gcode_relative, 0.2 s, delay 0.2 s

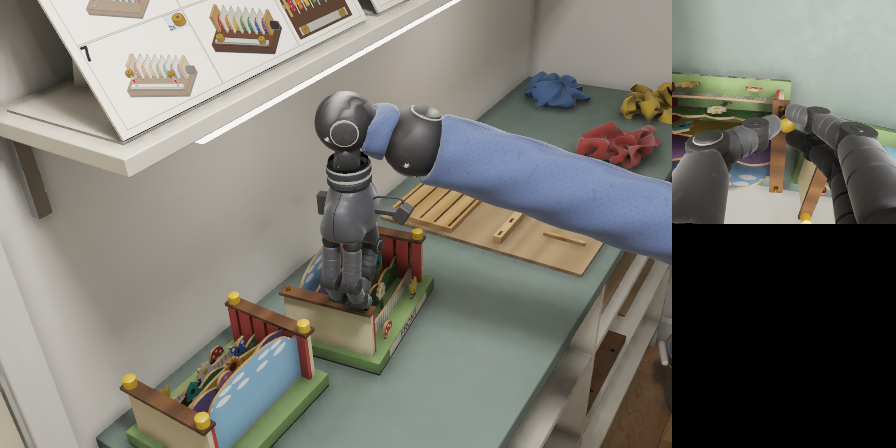R 827 -614 969, 0 0 -100, 60 80 -1, 3, tips 0 -14 176, 15 11 178, -15 12 178. Base. Camera 970 212 1595, -12 -84 -52, -98 19 -7

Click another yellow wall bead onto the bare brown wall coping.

G91 G1 X-5.5 Y0.4 Z-0.2 A0.0 B0.0 C0.0 S0.0
